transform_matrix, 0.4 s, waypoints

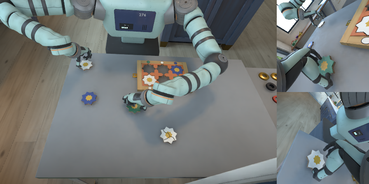R 271 -237 887, 0 0 -100, -87 50 0, 42, tips 12 2 99, 13 77 100, 6 36 63. L 503 6 866, 0 0 -100, 35 94 0, 32, tips 13 -8 92, 13 -70 92, 5 -37 58. Base. Camera 843 -25 1482, -56 7 -83, 1 100 7
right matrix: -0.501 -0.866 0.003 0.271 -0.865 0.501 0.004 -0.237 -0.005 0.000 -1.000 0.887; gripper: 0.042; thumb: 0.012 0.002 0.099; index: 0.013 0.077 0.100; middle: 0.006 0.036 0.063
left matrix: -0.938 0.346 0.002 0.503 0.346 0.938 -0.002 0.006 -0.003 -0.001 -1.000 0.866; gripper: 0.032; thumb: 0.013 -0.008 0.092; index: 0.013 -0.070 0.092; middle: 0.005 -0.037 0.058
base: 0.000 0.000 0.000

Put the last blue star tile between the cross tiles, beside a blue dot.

right matrix: -0.508 -0.861 0.002 0.273 -0.861 0.508 0.005 -0.236 -0.005 0.000 -1.000 0.898; gripper: 0.043; index: 0.013 0.077 0.101; middle: 0.005 0.036 0.062
left matrix: -0.935 0.355 0.002 0.501 0.355 0.935 -0.001 0.006 -0.002 -0.001 -1.000 0.887; gripper: 0.017; thumb: 0.013 -0.019 0.091; index: 0.014 -0.059 0.090; middle: 0.005 -0.037 0.055
